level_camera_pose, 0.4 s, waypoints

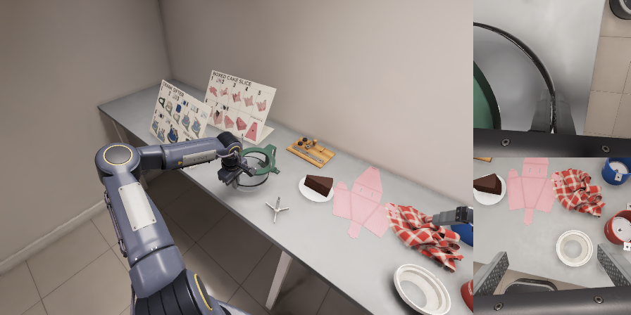R 441 365 201, 21 87 45, 91 0 -42, 110. L -4 653 564, 10 99 11, -68 15 -72, 3. Base. Head 35 42. Camera 724, 0 67 74, 100 0 0
R610591300521587545591500458110 L499663391510599511432515428003 B500500500 E500500

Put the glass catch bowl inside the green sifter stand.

R610591300522586546591500458110 L500663390510599511431515429000
